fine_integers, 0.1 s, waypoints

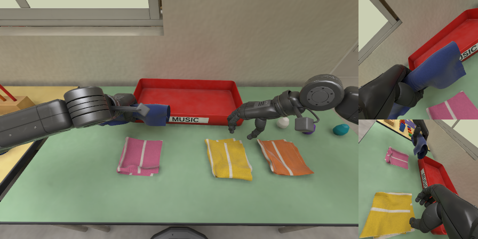R 439 -208 122, -3 4 -100, 50 86 2, 41, tips 15 19 125, 21 75 126, 4 75 125, -13 76 122, -28 78 110. L 495 161 136, 17 0 -98, -98 5 -17, 2, tips 17 -42 121, 21 -59 124, 4 -59 123, -13 -59 122, -28 -71 109. Base. Head 0 40. Camera 142 -1 512, 68 0 -74, 0 -100 0
43926,-20796,12211,-8075,-29915,-512,4145,1456,1883,12456,2108,7528,12554,370,7527,12550,-1281,7580,12181,-2772,7763,10959,49472,16104,13618,-20785,21806,-1839,217,1665,-4175,12127,2116,-5861,12361,426,-5924,12337,-1286,-5934,12231,-2791,-7052,10894,0,0,0,8,6978

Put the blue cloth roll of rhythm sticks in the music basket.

43862,-20695,12209,-7908,-29961,-462,4159,1469,1859,12457,2105,7533,12552,373,7533,12546,-1277,7585,12177,-2766,7781,10958,49452,16127,13622,-20855,21856,-1825,92,1737,-5141,11744,2040,-5360,12238,424,-5953,12290,-1277,-5832,12202,-2783,-6978,10890,277,-738,0,132,6978
